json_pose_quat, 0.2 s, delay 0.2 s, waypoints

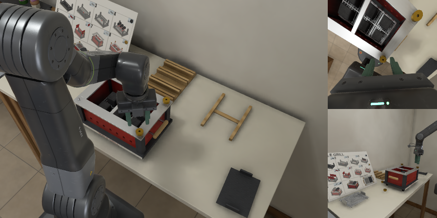R 359 32 194, 0 -1 -100, 65 -76 0, 44. Base. Camera -95 -343 984, 53 33 -78, 55 -84 2
{"arm": {"position": [0.359, 0.032, 0.194], "rotation": [0.002, 0.938, 0.346, -0.003], "gripper": 0.044}, "base": [0.000, 0.000, 0.000]}

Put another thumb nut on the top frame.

{"arm": {"position": [0.390, 0.065, 0.194], "rotation": [-0.006, 0.735, 0.678, -0.010]}, "base": [0.000, 0.001, 0.000]}
